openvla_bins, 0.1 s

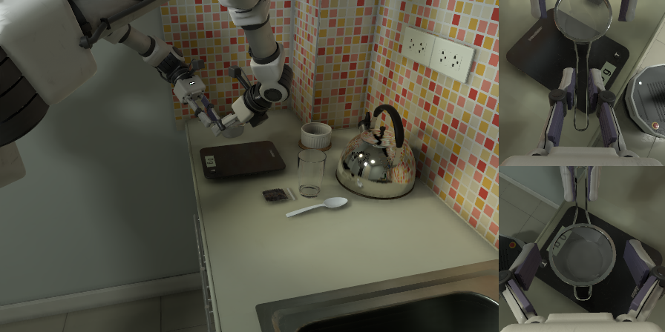R -50 -106 988, -49 35 80, 71 -38 60, 96. L -107 -129 1043, 56 81 -19, -72 36 -59, 17. Camera 537, -2 -86 -51

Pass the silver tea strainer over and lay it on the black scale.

132 124 121 128 128 128 254 128 128 128 128 128 128 1
